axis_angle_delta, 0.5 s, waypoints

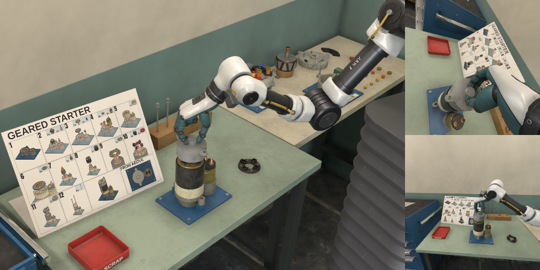R 537 -352 230, 0 0 -100, 90 -44 0, 18, tips 15 30 124, 23 64 125, 6 63 125, -10 42 56, -22 42 51. Base. Camera 1197 760 1107, -44 -71 -56, -86 50 5

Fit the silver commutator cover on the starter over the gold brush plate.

position: 0.1 0.0 -1.1; rotation: -0.09 0.01 1.00 2.3; gripper: 0.3; thumb: 0.1 1.2 -0.3; index: -0.1 -0.6 -0.2; middle: 0.0 -0.5 -0.2; ring: -0.1 0.0 0.1; little: 0.0 0.0 0.0
base: 0.0 0.0 0.0
